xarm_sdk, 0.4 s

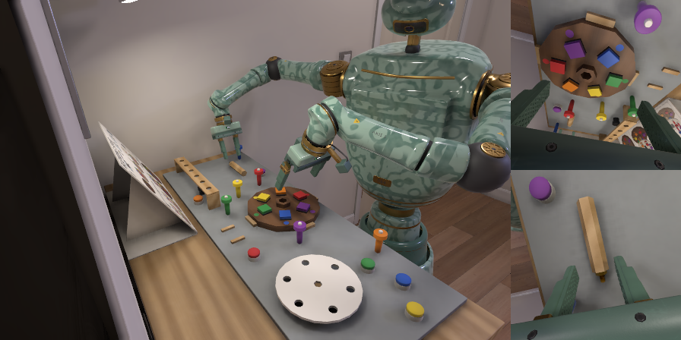R 348 -524 67, 7 33 -94, 98 -22 -1, 46. L 469 -85 165, -7 -46 -89, 99 -16 0, 110. Base. Camera 1019 376 550, -59 -67 -45, -73 68 -5
right.set_servo_cartesian([347.9, -524.3, 66.8, -179.5, -19.7, 77.1])
right.set_gripper_position(353)
left.set_servo_cartesian([469.0, -85.4, 165.1, 179.9, 27.6, 80.5])
left.set_gripper_position(850)
base.move(0.0, 0.0, 0.0)

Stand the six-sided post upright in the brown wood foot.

right.set_servo_cartesian([353.9, -506.2, 35.2, -180.2, -19.6, 77.8])
left.set_servo_cartesian([469.1, -85.4, 165.1, 179.9, 27.6, 80.5])
